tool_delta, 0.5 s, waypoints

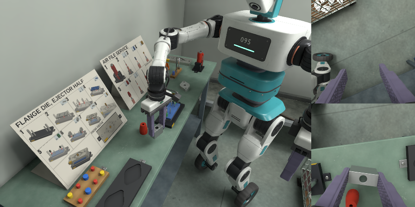R 1 612 648, 0 100 0, -66 0 -75, 56. L 398 528 390, 0 100 0, -67 0 -74, 67. Base. Camera 706, 0 59 80, 100 1 0

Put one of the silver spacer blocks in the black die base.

R486473464501500534490 L500500500 B500500500
